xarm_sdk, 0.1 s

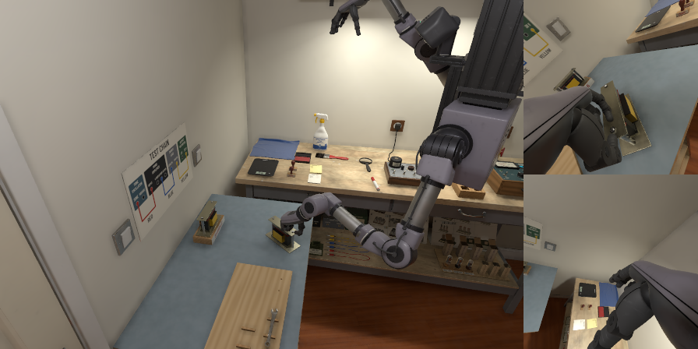R 555 -37 1727, 0 0 -100, 100 0 0, 96, tips 15 -12 123, 26 105 124, 5 106 125, -16 106 122, -40 102 103. L 464 401 989, 0 1 -100, -100 -5 0, 10, tips 16 -28 108, 22 -64 109, 5 -43 72, -11 -40 65, -27 -38 57. Base. Camera -133 1225 1857, 59 -63 -50, -74 -67 -2
right.set_servo_cartesian([554.8, -36.9, 1726.5, 180.0, 0.0, 90.0])
right.set_gripper_position(850)
right.move_thumb(15.0, -12.0, 123.1)
right.move_index(25.9, 105.4, 124.4)
right.move_middle(5.0, 106.3, 125.3)
right.move_ring(-16.1, 106.2, 121.7)
right.move_little(-39.7, 102.0, 103.2)
left.set_servo_cartesian([463.8, 401.4, 988.9, -179.8, 0.4, -87.2])
left.set_gripper_position(93)
left.move_thumb(15.6, -28.1, 108.2)
left.move_index(22.5, -64.3, 109.4)
left.move_middle(5.0, -42.8, 72.4)
left.move_ring(-11.3, -40.1, 64.7)
left.move_little(-27.2, -38.3, 57.5)
base.move(0.0, 0.0, 0.0)

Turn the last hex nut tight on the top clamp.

left.set_servo_cartesian([463.9, 401.5, 989.0, -179.8, 0.4, -87.1])
left.set_gripper_position(95)
left.move_thumb(15.6, -28.1, 108.1)
left.move_index(22.8, -64.8, 109.8)
left.move_middle(5.0, -43.3, 73.7)
left.move_ring(-11.3, -40.1, 66.1)
left.move_little(-27.4, -37.9, 59.3)
base.move(-0.1, 0.2, 0.0)
